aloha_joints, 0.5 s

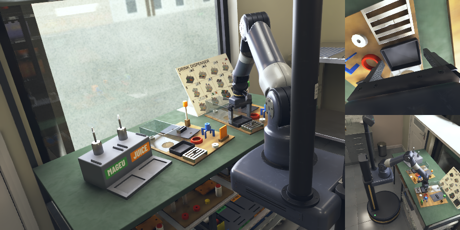R joints 36 61 69 3 46 -31, 510 -322 37, 7 0 -100, 13 99 0, 110. Torso joints 586. Base. Camera -348 718 620, 75 -55 -37, -62 -77 -13
[0.637, 1.069, 1.213, 0.050, 0.803, -0.540, 1.00, 0.586, 0.000, 0.000, 0.000]

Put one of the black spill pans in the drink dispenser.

[0.637, 1.088, 1.209, 0.051, 0.787, -0.542, 1.00, 0.586, 0.000, 0.000, 0.000]
